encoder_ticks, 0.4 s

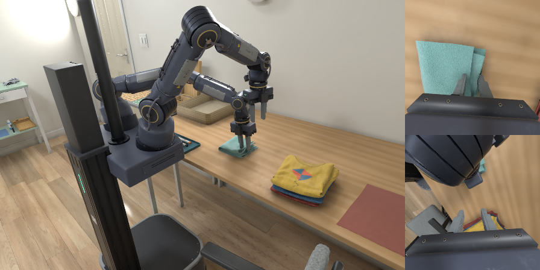R joints 67 20 51 104 -40 62 -69, 386 -412 993, 0 0 -100, 94 -35 0, 39. L joints -43 96 26 38 -45 64 72, 422 -316 812, 4 -7 -100, 5 -100 7, 27. Torso joints 549. Base. Camera -445 -1000 1423, 60 67 -44, 72 -69 -8
2806,2278,2628,3228,1593,2758,1260,39,1556,3138,2348,2484,1536,2781,2869,27,549,0,0,2048

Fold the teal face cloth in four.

2806,2278,2628,3228,1593,2758,1260,39,1565,3092,2375,2521,1517,2804,2885,30,549,0,0,2048
